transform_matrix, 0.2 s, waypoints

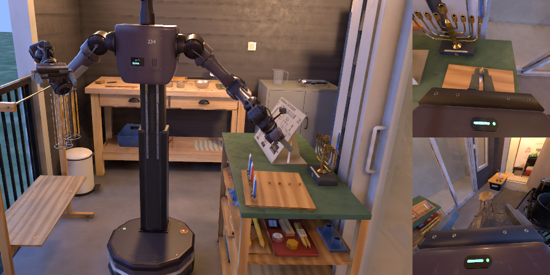R 493 -266 455, 77 54 -34, 58 -81 3, 110. L 400 663 196, -1 73 -69, 100 1 0, 8. Base. Camera 1841 309 725, -95 0 -33, -2 100 4
right matrix: 0.259 0.580 0.773 0.493 0.217 -0.814 0.538 -0.266 0.941 0.028 -0.336 0.455; gripper: 0.110
left matrix: -0.007 1.000 -0.009 0.400 0.687 0.011 0.726 0.663 0.726 -0.001 -0.687 0.196; gripper: 0.008
base: 0.000 0.000 0.000

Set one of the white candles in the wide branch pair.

right matrix: 0.261 0.580 0.772 0.493 0.217 -0.815 0.538 -0.266 0.941 0.027 -0.338 0.455
left matrix: -0.007 1.000 -0.018 0.387 0.683 0.018 0.731 0.711 0.731 -0.007 -0.683 0.216; gripper: 0.005
